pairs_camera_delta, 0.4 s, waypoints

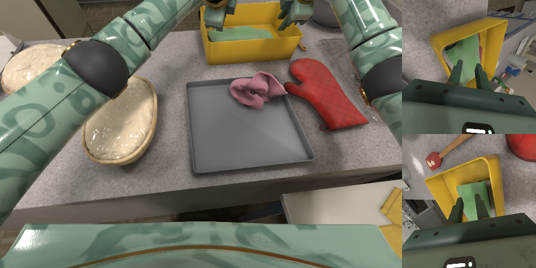R 266 -367 555, -1 -4 100, 2 100 4, 26. L 61 -346 521, 19 -15 97, 23 -96 -19, 29. Base. Head 0 60. Camera 416, 0 -50 -87

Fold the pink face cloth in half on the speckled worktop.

R: position x=+3 y=-19 z=-69 rotation rx=+0.9 ry=+0.1 rz=+0.0 grip=+11 | L: position x=+4 y=-13 z=-57 rotation rx=+1.5 ry=+0.2 rz=+0.0 grip=+9 | base forward=+0 left=+0 turn_left=+0.0
